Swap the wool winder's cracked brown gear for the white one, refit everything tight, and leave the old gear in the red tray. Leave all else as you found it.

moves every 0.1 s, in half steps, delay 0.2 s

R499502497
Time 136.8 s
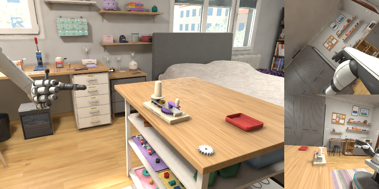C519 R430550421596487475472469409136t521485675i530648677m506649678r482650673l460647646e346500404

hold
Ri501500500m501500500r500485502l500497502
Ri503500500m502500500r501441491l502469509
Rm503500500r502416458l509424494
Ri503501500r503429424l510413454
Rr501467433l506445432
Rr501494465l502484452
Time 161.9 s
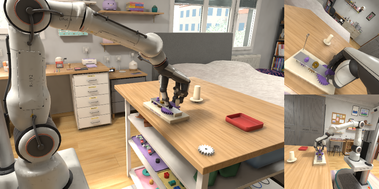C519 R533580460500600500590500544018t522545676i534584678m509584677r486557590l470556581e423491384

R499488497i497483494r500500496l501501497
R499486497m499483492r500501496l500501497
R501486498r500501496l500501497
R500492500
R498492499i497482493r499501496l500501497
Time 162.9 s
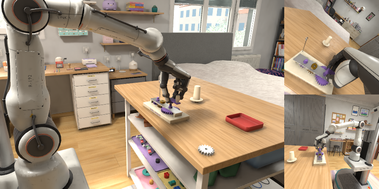C519 R533575460500600500590500544018t522546676i534584678m510585677r486559581l469559573e422491384

R505492489502500501500
R513482475505500503500
R526482452508498505500
R536492433515498507500
R544510417518498509500
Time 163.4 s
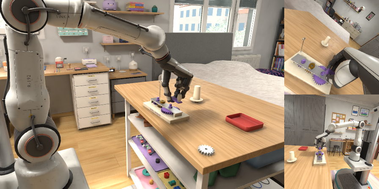C519 R536572453497600505589500545018t522546676i534584678m510585677r486560580l469560573e422491383

R547528411520498510500
R546550418520498510500
R538562429518498509500
R528564445513498506500
R520556461509498504500
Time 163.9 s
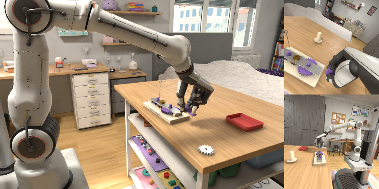C519 R547581434489597520588500547018t522546676i534584678m510585677r486560580l469560573e430492383

R510542480
R503532492
R497522501
R497518501
R497510501
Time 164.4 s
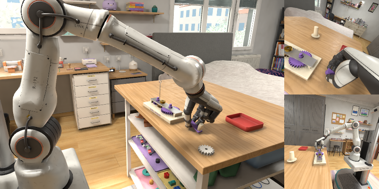C519 R550592429487596525588500548018t522546676i534584678m510585677r486560580l469560573e437494383

hold
hold
Rt501518495i498491497m499491497
R498504499t500501500i500499500m500499500
Rt500499500i500501500m500501500
Rt500499499i500502500m500502500
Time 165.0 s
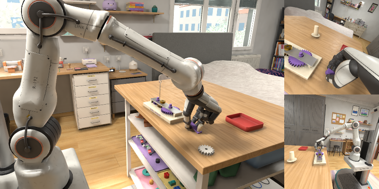C519 R550592429487596524588500548018t522545676i534584678m510584677r486560580l469560573e437493383

Rt500500499i500503500m500503500
Rt500499500i500503500m500504501
Rt500496500i500507500m500509501r500500504l501497503
Rt499495500m499511502r500498505l500498504
Rt499498500m499511502r500496506l501497508
